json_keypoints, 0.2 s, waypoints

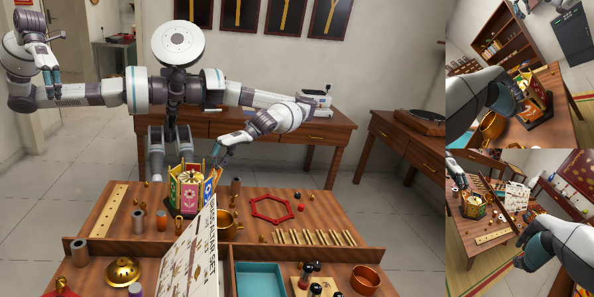R 422 -477 1154, 0 0 -100, 94 34 0, 24, tips 21 35 153, 30 80 155, 6 81 154. L 589 113 907, 10 -33 -94, -19 92 -34, 1, tips 22 -49 153, 31 -71 154, 6 -70 152. Base. Camera 1542 -189 1475, -85 28 -44, 27 96 8
{"right": {"points": [422.2, -476.5, 1274.1, 401.3, -484.1, 1154.1, 443.1, -469.1, 1154.1], "thumb": [21.1, 35.3, 153.2], "index": [30.3, 79.7, 154.6], "middle": [6.2, 80.5, 154.0]}, "left": {"points": [577.2, 152.3, 1019.2, 587.3, 122.4, 902.9, 591.3, 102.9, 910.3], "thumb": [21.5, -48.5, 153.2], "index": [31.0, -70.7, 153.8], "middle": [6.2, -69.6, 152.2]}, "base": [0.0, 0.0, 0.000]}

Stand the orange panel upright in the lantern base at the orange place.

{"right": {"points": [422.4, -476.4, 1273.9, 401.5, -484.0, 1153.9, 443.3, -469.0, 1153.9], "thumb": [21.8, 34.8, 152.9], "index": [30.2, 79.5, 154.4], "middle": [6.2, 80.7, 154.1]}, "left": {"points": [582.1, 132.8, 1023.7, 590.3, 111.7, 905.5, 594.1, 92.8, 910.8], "thumb": [22.0, -59.6, 149.7], "index": [30.1, -64.9, 151.8], "middle": [6.5, -64.7, 150.0]}, "base": [0.0, 0.2, 0.000]}
